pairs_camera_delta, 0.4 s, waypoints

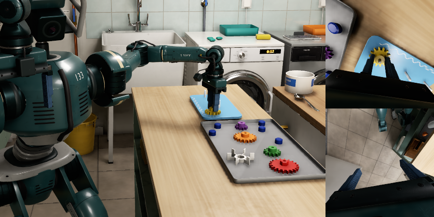R -298 -2 964, 0 95 32, 74 -21 64, 110. L 197 -6 1778, 0 95 33, -40 -30 87, 30. Base. Camera 603, 0 -95 -32

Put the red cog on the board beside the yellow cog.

L: position x=+0 y=-6 z=-2 grip=+9 | base forward=+0 left=+0 turn_left=+0.0
